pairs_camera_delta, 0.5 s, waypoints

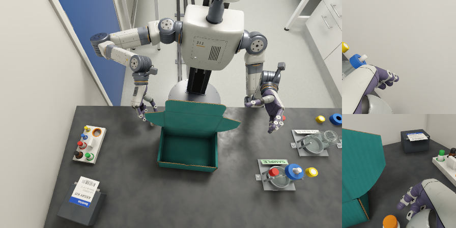R -92 4 839, 48 73 50, -64 67 -37, 29, tips 15 15 124, 15 76 125, 6 44 74, -10 40 66, -21 39 60. L 324 6 683, -81 47 -34, -58 -69 43, 96, tips 15 12 123, 21 -106 124, 4 -106 125, -13 -107 122, -28 -104 102. Base. Camera 1638, 1 -46 -89

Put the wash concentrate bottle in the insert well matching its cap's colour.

R: position x=+9 y=+15 z=+10 rotation rx=-0.1 ry=+0.0 rz=+0.0 grip=-10 thumb thumb_x=+0 thumb_y=+7 thumb_z=+0 index index_x=+0 index_y=-7 index_z=+0 middle middle_x=+0 middle_y=+0 middle_z=+0 ring ring_x=+0 ring_y=+0 ring_z=+0 little little_x=+0 little_y=+0 little_z=+0 | L: position x=+0 y=+0 z=+0
